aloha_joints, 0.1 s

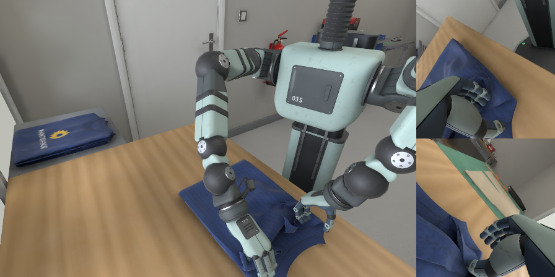R joints 103 0 36 70 -11 -17 -66, 559 103 32, 4 20 -98, 27 94 20, 38, tips 12 14 105, 17 64 105, 3 64 105, -10 64 103. L joints 134 13 5 123 -11 -20 -107, 366 158 33, 6 20 -98, 26 94 21, 38, tips 13 -14 105, 18 -64 106, 3 -65 105, -10 -65 102. Torso joints 685. Base. Camera 837 203 517, -64 -56 -52, -66 75 0
[2.343, 0.233, 0.093, 2.143, -0.193, -0.344, -1.871, 0.47, 0.013, -0.014, 0.105, 0.018, -0.064, 0.106, 0.003, -0.065, 0.105, -0.010, -0.065, 0.102, 1.791, -0.005, 0.628, 1.215, -0.191, -0.292, -1.143, 0.47, 0.012, 0.014, 0.105, 0.017, 0.064, 0.105, 0.003, 0.064, 0.105, -0.010, 0.064, 0.103, 0.685, 0.000, 0.000, 0.000]

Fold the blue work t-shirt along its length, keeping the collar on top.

[2.348, 0.253, 0.062, 2.129, -0.196, -0.370, -1.901, 0.46, 0.013, -0.014, 0.105, 0.018, -0.064, 0.106, 0.004, -0.065, 0.105, -0.010, -0.065, 0.102, 1.774, -0.040, 0.638, 1.168, -0.181, -0.301, -1.127, 0.45, 0.012, 0.015, 0.105, 0.017, 0.064, 0.105, 0.003, 0.064, 0.105, -0.010, 0.065, 0.103, 0.685, 0.000, 0.000, 0.000]
